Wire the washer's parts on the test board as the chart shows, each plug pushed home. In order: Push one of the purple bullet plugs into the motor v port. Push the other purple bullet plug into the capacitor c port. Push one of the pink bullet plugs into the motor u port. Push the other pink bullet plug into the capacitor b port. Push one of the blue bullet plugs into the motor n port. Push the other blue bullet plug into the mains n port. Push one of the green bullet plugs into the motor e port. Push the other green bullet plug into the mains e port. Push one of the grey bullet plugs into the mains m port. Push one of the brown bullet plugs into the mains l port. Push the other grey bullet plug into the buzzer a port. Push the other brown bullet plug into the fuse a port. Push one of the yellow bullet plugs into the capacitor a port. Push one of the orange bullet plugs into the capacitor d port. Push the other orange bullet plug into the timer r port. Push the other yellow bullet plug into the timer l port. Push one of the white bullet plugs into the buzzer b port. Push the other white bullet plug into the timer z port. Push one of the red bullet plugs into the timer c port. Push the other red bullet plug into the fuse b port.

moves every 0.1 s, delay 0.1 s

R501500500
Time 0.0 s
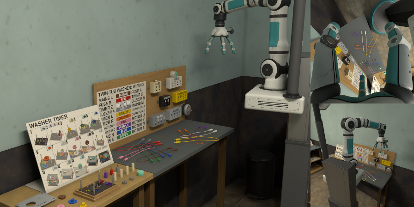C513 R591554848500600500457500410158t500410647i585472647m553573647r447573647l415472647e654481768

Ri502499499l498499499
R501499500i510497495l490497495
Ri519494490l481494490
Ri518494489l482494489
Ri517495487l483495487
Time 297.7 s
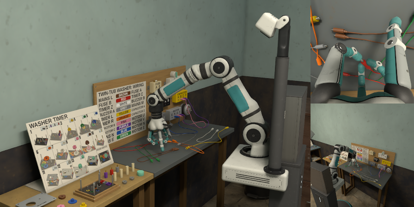C513 R500671751511599498403511523017t500485630i595469643m512513631r488512631l408470644e575560715

R488500477500532500500
R487501478499532500500
R486503480499532501500
R485503481500531501500
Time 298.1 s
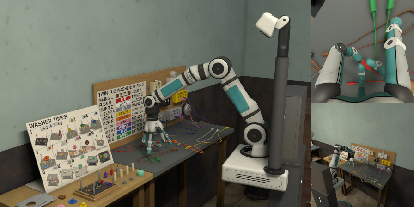C513 R493672739508599493429510570017t500485630i595469643m512513631r488512631l408470644e573561713

R485504483500528500500
R486506485499525500500
R489509490499520501500
R492509493500513501500
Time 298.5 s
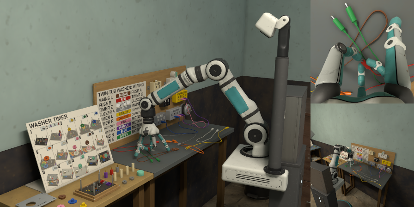C513 R487675733505599490460511591017t500485630i595469643m512513631r488512631l408470644e569563712

R496505496500507500500
hold
hold
hold
R501499501
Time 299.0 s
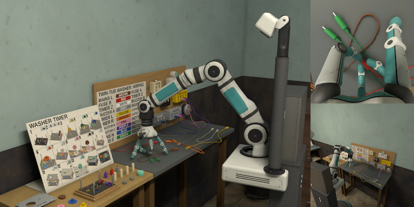C513 R485677731504599490466511593017t500485630i595469643m512513631r488512631l408470644e568564712

hold
R501499502
hold
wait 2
R501503499500499501500
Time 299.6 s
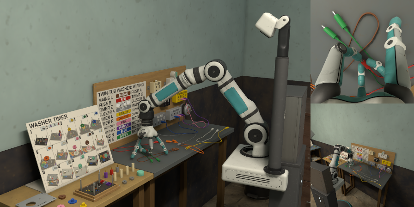C513 R485677732504599490466511593017t500485630i595469643m512513631r488512631l408470644e568564712

R501506499
R501506499
R502504500l499500499
Rt500496501i505498497m499502500r501503500l498500499
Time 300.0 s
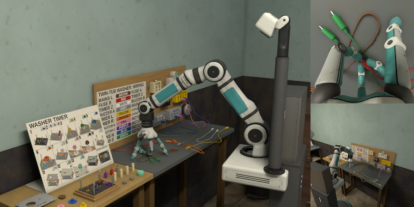C513 R485679732504599490465510593017t500485630i595469643m512513631r488512631l407469644e567564712

Rt500489502i510497493m503508501r497508501l489497493
Rt500485503i513496490m506511502r494512502l489497493
Ri512496491m506510502r494511502l486496489
Rt500494501i506498495m505508501r495509501l488496491
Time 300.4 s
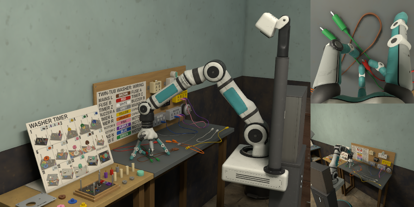C513 R486680731504599490465510593039t500471633i605466636m516522632r484522632l396466636e567564712

Ri504499497m503506501r496507501
R501499501i505498495m502505501
R501497501
R501493501i504499496
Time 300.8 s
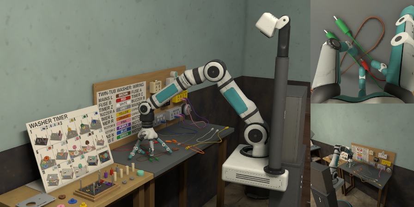C513 R486679731503599490465510593048t500469633i610464632m519526632r481527632l388464630e567564712

R501489500i503499497m501501501r500501501
R501491500m499498500r501498500
Rr502497500
hold
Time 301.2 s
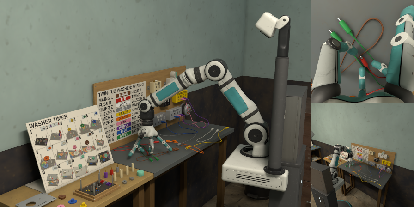C513 R486676731503599490465510593049t500469633i610464632m519527633r480527633l388464630e568563711

Rm499498500
Rm500499500
hold
R501498500m499498500r501498500
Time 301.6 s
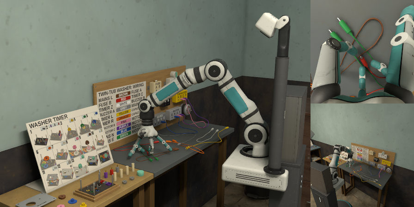C513 R485676732504599490465510593046t500469633i610464632m518525633r482525633l388464630e568563711

R501490500t500503500m498497500r502497500
R502483500500498500500t500501499m499498499r501499499
R507482496500489500500t500499500m499499500r501499500
R511485491500479500500t500502500m499499500r501499500
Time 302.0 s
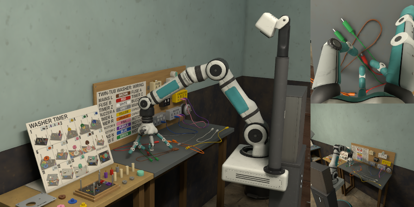C513 R486671731504599491458510590042t500470632i610464632m517523632r483523632l388464630e571562710

R512489490500471500500t500502500m500501500r499501500
R509492492500467500500t500499500m500499500r500499500
R506494494500465500500t500501500
R505495495500464500500i504499496
